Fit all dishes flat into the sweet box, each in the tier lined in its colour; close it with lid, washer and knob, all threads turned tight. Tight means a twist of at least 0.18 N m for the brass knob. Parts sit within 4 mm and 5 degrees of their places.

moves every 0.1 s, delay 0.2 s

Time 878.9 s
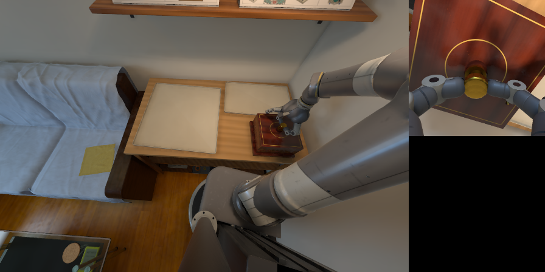C564 R603656342500600499491501600024t500474657i530606670m500521659r470608670e572525273

R500500501500552500500i500492504m500480489r500495503
R500500501500550500500r500494503
R500500501500550500500
R500500501500550500500i500498501m500480490r500497501
R500500501500549500500r500497501
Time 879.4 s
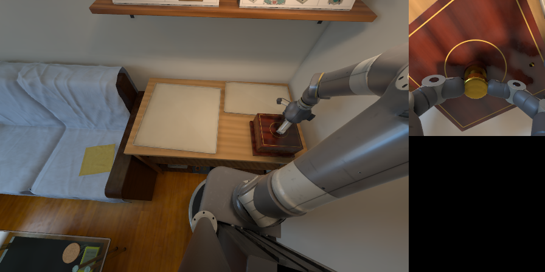C564 R604657342500600500578500563024t500474657i530596676m500521659r470599675e569524275

R500500501500549500500
R500500501500550500500
R500500501500550500500
R500500501500549500500t500512495i500499500m500481490r500499501e499501502
R500500501499549500500
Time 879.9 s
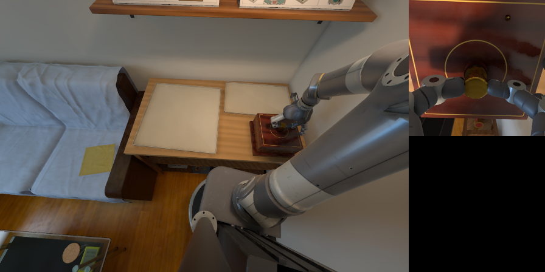C564 R604657342500600500596500473024t500474657i530595676m500521660r470596676e566524276

R501500501499550500500
R500500501500549500500r500499500
R501500501500549500500
R501500501500549500500t500511495m500482491
R501500501500542500500t500505498m500491496
